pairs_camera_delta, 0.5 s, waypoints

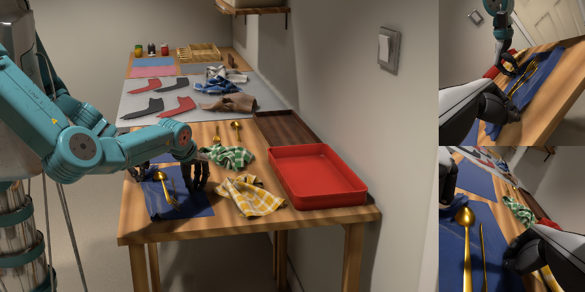R -68 112 1328, -2 91 40, 56 -32 77, 6, tips 15 36 125, 21 57 125, 4 57 125. L -222 89 1384, 20 91 35, -98 17 12, 0, tips 13 -40 125, 17 -51 126, 6 -45 63. Base. Camera 603, -3 -93 -37

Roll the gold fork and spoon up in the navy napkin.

R: position x=+0 y=+3 z=+0 rotation rx=-0.2 ry=-0.1 rz=+0.3 grip=+2 thumb thumb_x=+0 thumb_y=+0 thumb_z=+0 index index_x=+0 index_y=+0 index_z=+0 middle middle_x=-1 middle_y=+5 middle_z=+3 | L: position x=-2 y=-4 z=+0 rotation rx=+0.0 ry=-0.1 rz=-0.1 grip=+15 thumb thumb_x=+2 thumb_y=+14 thumb_z=-1 index index_x=-2 index_y=-18 index_z=-1 middle middle_x=+0 middle_y=+1 middle_z=+10
